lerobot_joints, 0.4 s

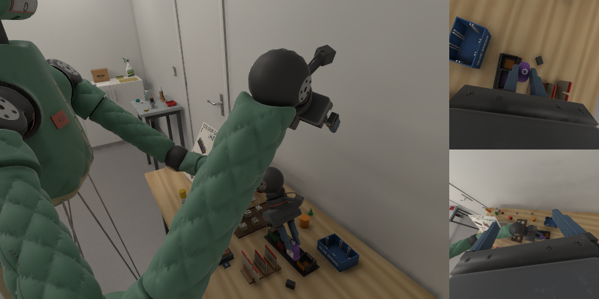R joints 37 46 -1 113 -97 84 1, 766 -385 556, 56 63 -54, 63 -74 -22, 110. L joints 44 0 -57 79 -135 70 -15, 792 -299 105, 18 -51 -84, -95 -32 -1, 23. Torso joints 810. Base. Camera 500 -892 756, 15 89 -44, 98 -20 -7
{"right_j1.pos": 37.1, "right_j2.pos": 46.3, "right_j3.pos": -0.7, "right_j4.pos": 113.4, "right_j5.pos": -97.0, "right_j6.pos": 84.2, "right_j7.pos": 1.3, "right_grip.pos": 100, "left_j1.pos": 44.1, "left_j2.pos": 0.5, "left_j3.pos": -57.0, "left_j4.pos": 78.6, "left_j5.pos": -135.4, "left_j6.pos": 70.4, "left_j7.pos": -14.9, "left_grip.pos": 21, "t1.pos": 809.8, "forward.pos": 0.0, "left.pos": 0.0, "turn_left.pos": 0.0}

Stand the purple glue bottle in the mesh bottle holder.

{"right_j1.pos": 37.1, "right_j2.pos": 46.3, "right_j3.pos": -0.8, "right_j4.pos": 113.4, "right_j5.pos": -97.0, "right_j6.pos": 84.2, "right_j7.pos": 1.3, "right_grip.pos": 100, "left_j1.pos": 44.9, "left_j2.pos": 2.0, "left_j3.pos": -56.1, "left_j4.pos": 79.1, "left_j5.pos": -133.7, "left_j6.pos": 71.0, "left_j7.pos": -16.0, "left_grip.pos": 19, "t1.pos": 809.8, "forward.pos": 0.0, "left.pos": 0.0, "turn_left.pos": 0.0}
